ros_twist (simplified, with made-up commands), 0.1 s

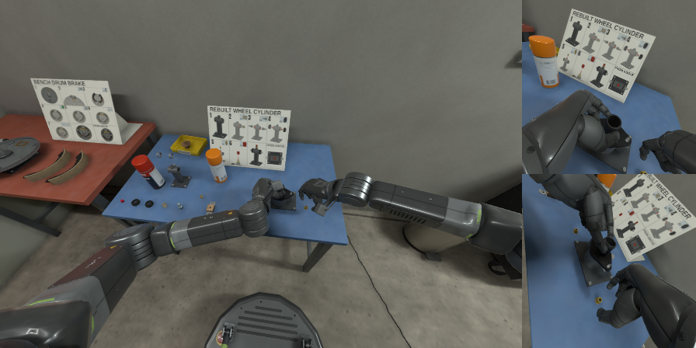R 510 -114 43, 0 0 -100, 74 67 0, 26, tips 15 18 124, 15 75 126, 6 44 74, -10 40 66, -22 39 59. L 536 -1 81, 48 -61 -63, -78 -63 1, 17, tips 15 -24 124, 15 -67 126, 6 -45 63, -10 -43 56, -22 -42 51. Base. Head 7 40. Camera 161 9 611, 63 9 -77, 12 -99 -2

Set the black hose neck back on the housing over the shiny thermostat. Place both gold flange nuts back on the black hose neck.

right_twist: {linear: {x: 0.000, y: 0.000, z: 0.000}, angular: {x: 0.00, y: 0.00, z: 0.00}}
right_gripper: {position: 0.027}
right_thumb: {thumb_x: 0.000, thumb_y: 0.000, thumb_z: 0.000}
right_index: {index_x: 0.000, index_y: 0.000, index_z: 0.000}
right_middle: {middle_x: 0.000, middle_y: 0.000, middle_z: 0.000}
right_ring: {ring_x: 0.000, ring_y: 0.000, ring_z: 0.000}
right_little: {little_x: 0.000, little_y: 0.000, little_z: 0.000}
left_twist: {linear: {x: -0.016, y: 0.021, z: 0.017}, angular: {x: 0.00, y: 0.00, z: 0.00}}
left_gripper: {position: 0.019}
left_thumb: {thumb_x: -0.001, thumb_y: 0.022, thumb_z: -0.001}
left_index: {index_x: -0.001, index_y: -0.015, index_z: 0.002}
left_middle: {middle_x: 0.000, middle_y: 0.000, middle_z: 0.000}
left_ring: {ring_x: 0.000, ring_y: 0.000, ring_z: 0.000}
left_little: {little_x: 0.000, little_y: 0.000, little_z: 0.000}
cmd_vel: {linear: {x: 0.000, y: 0.000}, angular: {z: 0.00}}
head: {pan: 0.00, tilt: 0.00}
